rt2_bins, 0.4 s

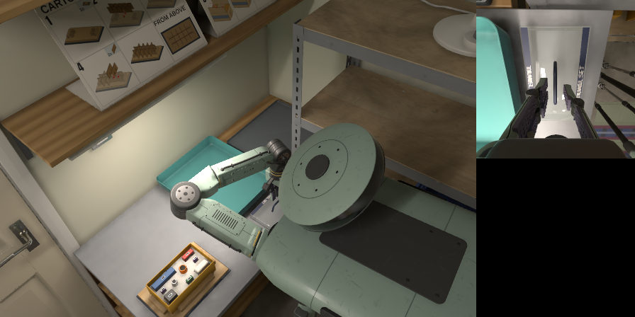R 451 -289 69, 0 0 -100, -100 9 0, 28. Base. Camera -88 536 1300, 46 -53 -71, -80 -59 -9

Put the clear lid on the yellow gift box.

0 128 128 120 128 128 128 255 128 128 128
